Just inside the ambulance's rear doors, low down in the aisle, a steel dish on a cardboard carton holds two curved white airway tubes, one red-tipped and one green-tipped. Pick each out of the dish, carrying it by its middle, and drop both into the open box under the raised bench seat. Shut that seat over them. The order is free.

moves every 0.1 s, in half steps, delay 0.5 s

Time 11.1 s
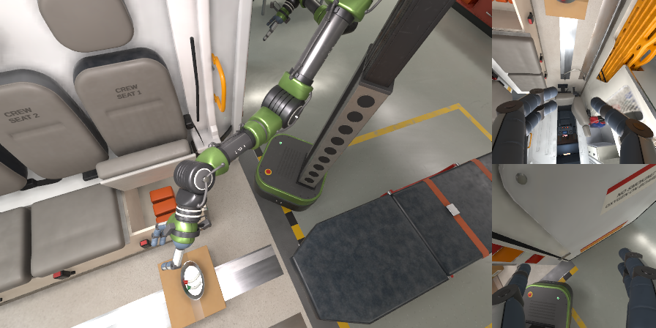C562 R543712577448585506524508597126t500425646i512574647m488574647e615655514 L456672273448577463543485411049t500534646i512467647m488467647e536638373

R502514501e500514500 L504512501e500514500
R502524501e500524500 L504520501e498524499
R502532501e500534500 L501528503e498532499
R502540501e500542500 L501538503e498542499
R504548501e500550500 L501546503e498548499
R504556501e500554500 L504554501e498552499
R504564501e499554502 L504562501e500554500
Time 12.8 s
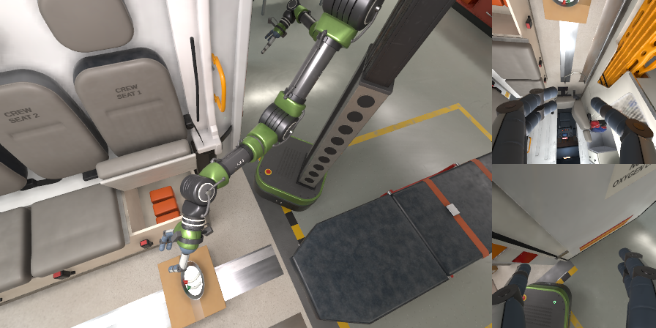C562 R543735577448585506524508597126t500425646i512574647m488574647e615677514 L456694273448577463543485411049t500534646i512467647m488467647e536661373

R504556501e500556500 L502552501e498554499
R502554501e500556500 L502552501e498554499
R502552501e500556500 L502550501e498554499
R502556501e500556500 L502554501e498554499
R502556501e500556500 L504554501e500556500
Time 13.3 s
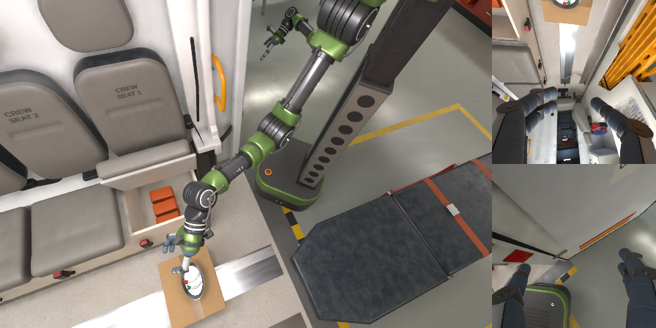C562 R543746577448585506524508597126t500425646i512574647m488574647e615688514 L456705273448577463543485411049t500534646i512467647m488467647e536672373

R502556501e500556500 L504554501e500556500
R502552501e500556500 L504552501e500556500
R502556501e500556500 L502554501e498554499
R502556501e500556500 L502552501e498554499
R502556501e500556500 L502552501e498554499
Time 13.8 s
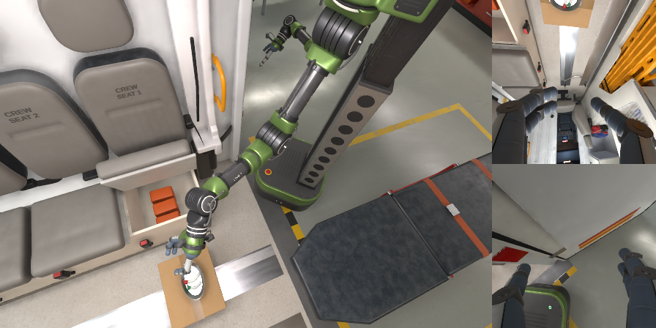C562 R543757577448585506524508597126t500425646i512574647m488574647e615700514 L456717273448577463543485411049t500534646i512467647m488467647e536683373

R501556503e500556500 L501552503e498554499
R502554501e500556500 L501552503e498554499
R502552501e500556500 L502550501e498554499
R502552501e501556498 L504552501e500556500
R502554501e500556500 L504552501e500556500
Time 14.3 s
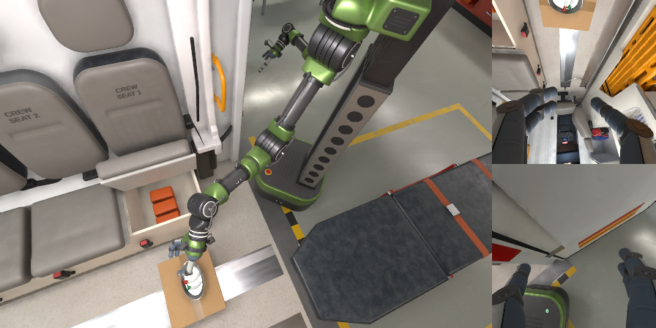C562 R543768577448585506524508597126t500425646i512574647m488574647e615711514 L456728273448577463543485411049t500534646i512467647m488467647e536694373

R502556501e500556500 L504554501e500556500
R502556501e500556500 L502552501e498554499
R502556501e500556500 L502554501e498554499
R502554501e500556500 L502552501e498554499
R502554501e500556500 L502552501e498554499
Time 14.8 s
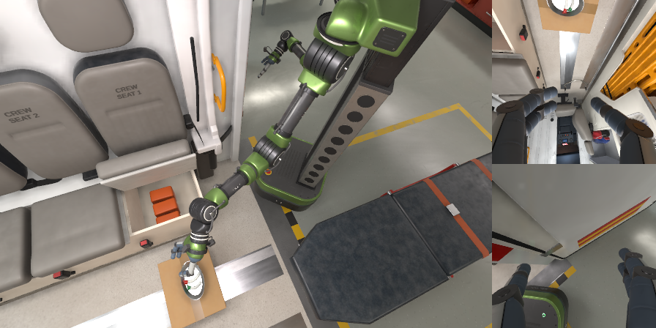C562 R543779577448585506524508597126t500425646i512574647m488574647e615722514 L456739273448577463543485411049t500534646i512467647m488467647e536705373

R502554501e500556500 L502552501e498554499
R502554501e500556500 L502552501e498554499
R502554501e500556500 L502552501e498554499
R502554501e500556500 L502552501e498554499
R502552501e500556500 L502550501e498554499
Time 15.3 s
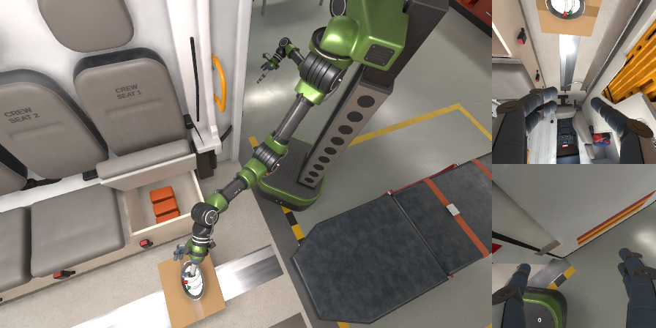C562 R543790577448585506524508597126t500425646i512574647m488574647e615733514 L456750273448577463543485411049t500534646i512467647m488467647e536717373

R502546501e501556498 L502544501e498554499
R500538500e501550498 L502534501e498548499
R500528500e501538498 L502524501e498536499
R500518500e500524500 L502516501e498522499
hold
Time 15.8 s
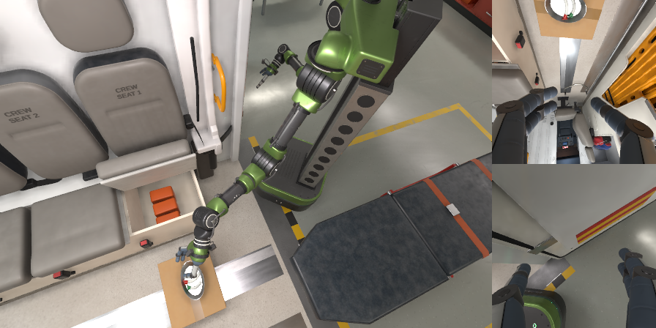C562 R543801577448585506524508597126t500425646i512574647m488574647e615744514 L456761273448577463543485411049t500534646i512467647m488467647e536728373

hold
hold
hold
R501504503 L502500501
R501508503e500506500 L502506501e500506500
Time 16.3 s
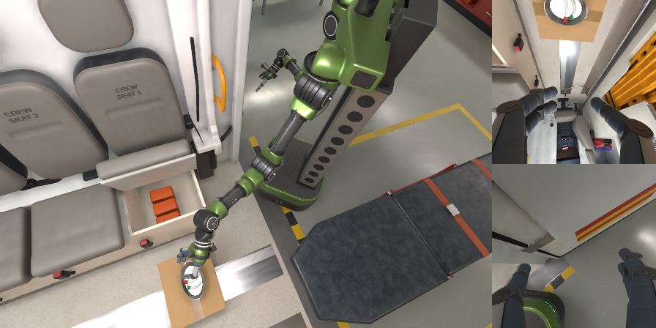C562 R543808577448585506524508597126t500425646i512574647m488574647e615751514 L456768273448577463543485411049t500534646i512467647m488467647e536735373

R502516501e500514500 L502512501e500514500
R502524501e501524498 L501522503e500524500
R502532501e501534498 L501530503e500534500
R502540501e500542500 L502538501e500542500
R502548501e500550500 L502546501e500548500
R502556501e500554500 L502554501e500552500
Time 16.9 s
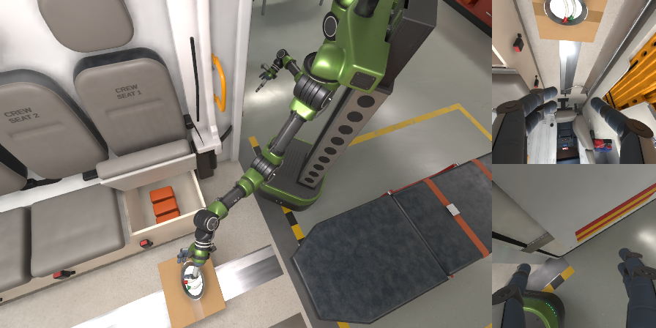C562 R543809577448585506524508597126t500425646i512574647m488574647e615752514 L456768273448577463543485411049t500534646i512467647m488467647e536736373

R502564501e500556500 L502562501e500556500
R502568501e499556502 L502564501e500556500
R502562501e500556500 L502560501e500556500
R500560500e500556500 L502558501e500556500
R500556500e500556500 L502556501e500556500
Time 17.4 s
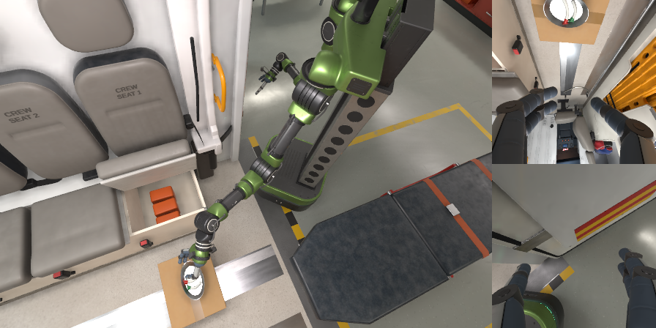C562 R543816577448585506524508597126t500425646i512574647m488574647e615760514 L456776273448577463543485411049t500534646i512467647m488467647e536744373

R500556500e500556500 L502554501e500556500
R502556501e500556500 L502554501e500556500
R502554501e500556500 L502552501e500556500
R502556501e500556500 L502554501e500556500
R502554501e500556500 L502552501e500556500
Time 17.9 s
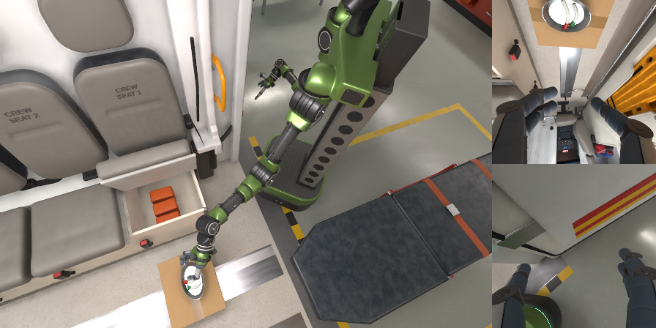C562 R543829577448585506524508597126t500425646i512574647m488574647e615772514 L456789273448577463543485411049t500534646i512467647m488467647e536755373

R502556501e500556500 L502554501e500556500
R502554501e500556500 L502552501e500556500
R500554500e500556500 L502552501e498556499
R500556500e500556500 L502554501e500556500
R500556500e500556500 L502554501e498556499
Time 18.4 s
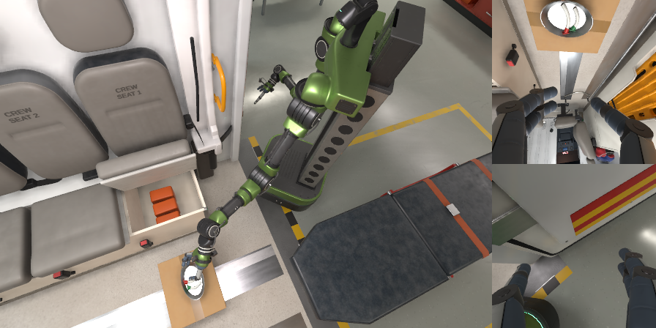C562 R543841577448585506524508597126t500425646i512574647m488574647e615783514 L456800273448577463543485411049t500534646i512467647m488467647e536767373

R502556501e500556500 L502554501e498556499
R502554501e500556500 L502552501e498556499
R502556501e500556500 L502554501e498556499
R500556500e500556500 L502554501e498556499
R500556500e500556500 L502552501e498556499
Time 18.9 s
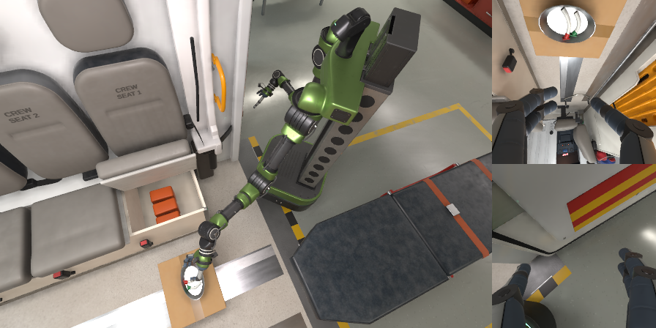C562 R543852577448585506524508597126t500425646i512574647m488574647e615794514 L457811273448577463543485411049t500534646i512467647m488467647e536778373

R500556500e500556500 L502554501e498556499
R502554501e500556500 L502552501e498556499
R502556501e500556500 L500554500e498556499
R502554501e500556500 L500552500e498556499
R500556500e500556500 L500552500e498556499
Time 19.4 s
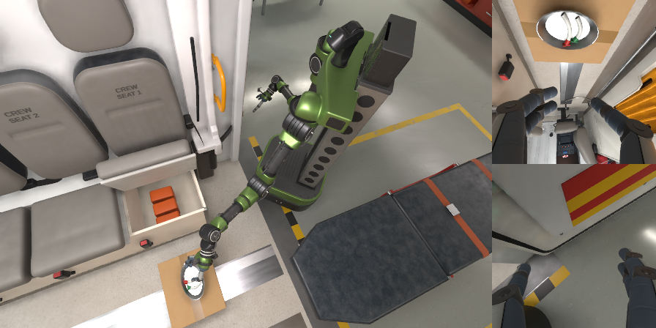C562 R543863577448585506524508597126t500425646i512574647m488574647e615806514 L457823273448577463543485411049t500534646i512467647m488467647e536789373

R500556500e500556500 L501554503e500556500
R500556500e500556500 L501554503e500556500
R500554500e500556500 L502554501e500556500
R499556502e500556500 L502554501e498556499
R500556500e500556500 L502554501e498556499
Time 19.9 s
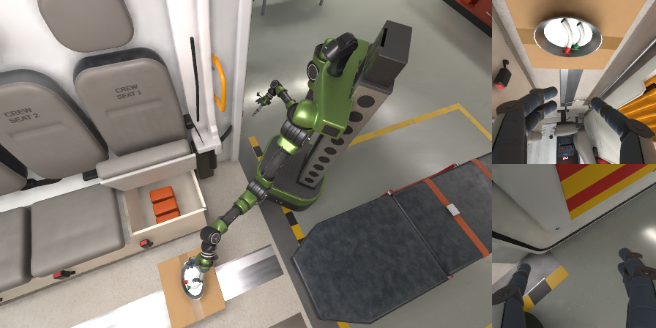C562 R543874577448585506524508597126t500425646i512574647m488574647e615817514 L457834273448577463543485411049t500534646i512467647m488467647e536801373

R502556501e500556500 L502552501e498554499
R502554501e501554498 L500550500e498554499
R502552501e500554500 L500550500e498554499
R500554500e500554500 L500552500e498554499
R500554500e500554500 L502552501e500554500
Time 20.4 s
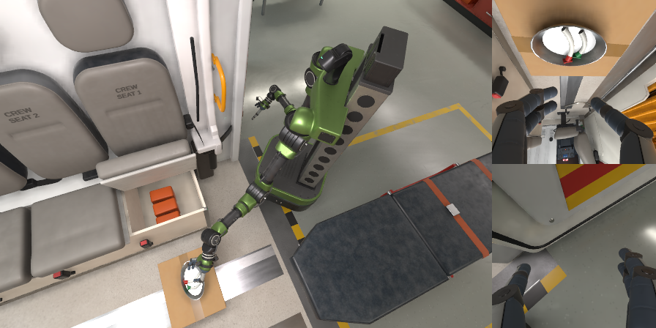C562 R543886577448585506524508597126t500425646i512574647m488574647e615828514 L457845273448577463543485411049t500534646i512467647m488467647e536812373

R500550500e501554498 L502548501e500554500
R500542500e501554498 L502540501e498554499
R500534500e501548498 L502532501e498546499
R500526500e501536498 L500522500e498534499
R500516500e500520500 L500514500e498520499
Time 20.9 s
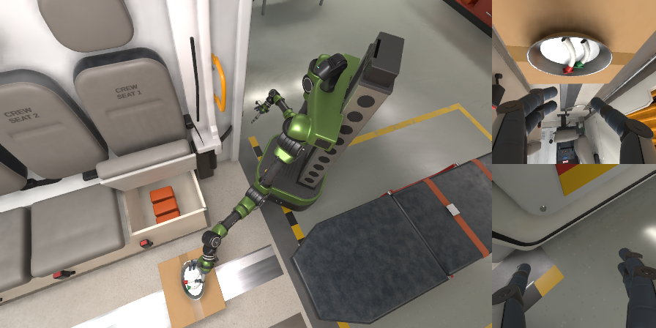C562 R543897577448585506524508597126t500425646i512574647m488574647e615839514 L457856273448577463543485411049t500534646i512467647m488467647e536823373

hold
hold
R502502501
hold
hold
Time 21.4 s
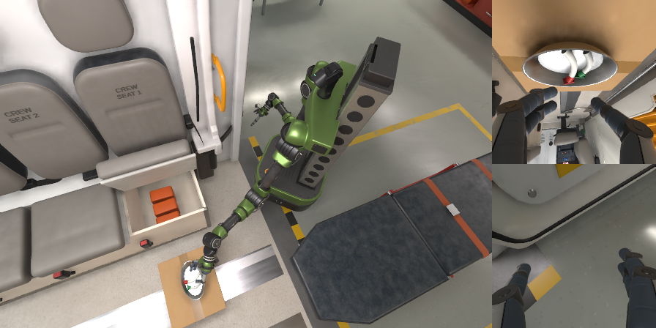C562 R543904577448585506524508597126t500425646i512574647m488574647e615848514 L457864273448577463543485411049t500534646i512467647m488467647e536831373

hold
L500504500500498500500
L496512499501498498500
L492526497499496497500
L489540496499494496500
L485554495
L484562492499494497500
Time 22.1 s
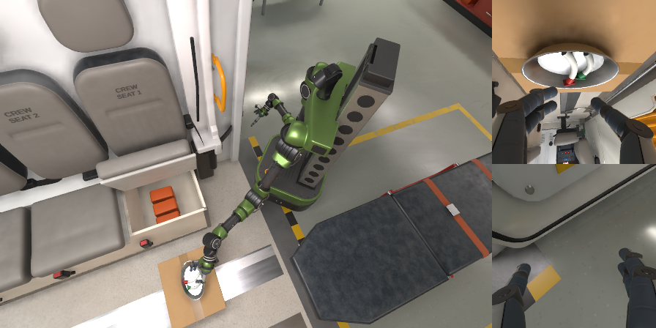C562 R543905577448585506524508597126t500425646i512574647m488574647e615848514 L457865273448577463543485411049t500534646i512467647m488467647e536832373

L486564491499496497500
L488560492
L491548495500498500500
L493538496
L497526497
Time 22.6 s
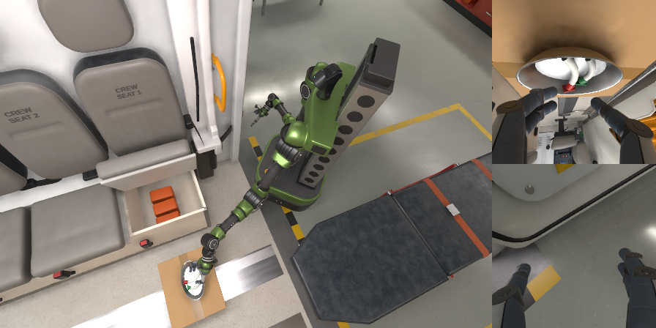C562 R543905577448585506524508597126t500425646i512574647m488574647e615848514 L455872272451578461545484412049t500534646i512467647m488467647e533830372

L497516497
hold
hold
hold
hold
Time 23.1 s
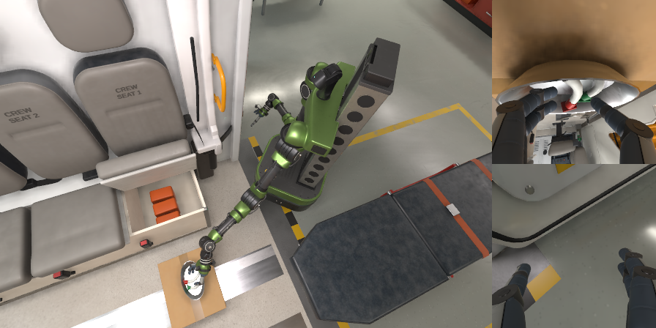C562 R543905577448585506524508597126t500425646i512574647m488574647e615848514 L452883271452578460547484413049t500534646i512467647m488467647e530826369

hold
hold
L500498500
hold
Lt500501500
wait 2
Lt500495500i500505500m500505500
hold
Lt500495500i500505500m500505500
L500498500t500495500i500501500m500505500
Lt500495500i500499500m500505500
Lt500495500i500499500m500505500
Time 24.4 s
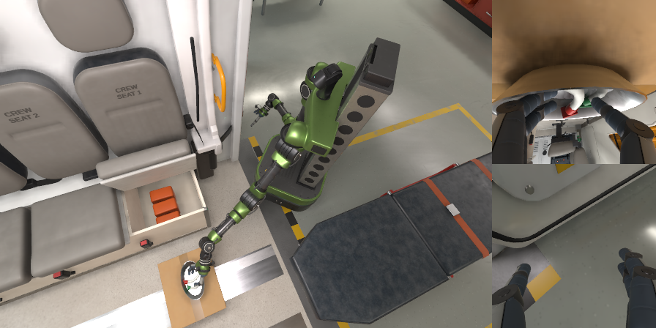C562 R543905577448585506524508597126t500425646i512574647m488574647e615848514 L452885271453578460547484413050t500534646i512468647m488468647e529826369

Lt500497500m500502500
Lt500496499i500504499m500503499
Lt500492497i500508498m500506498
Lt500488496i500510498m500509497
hold
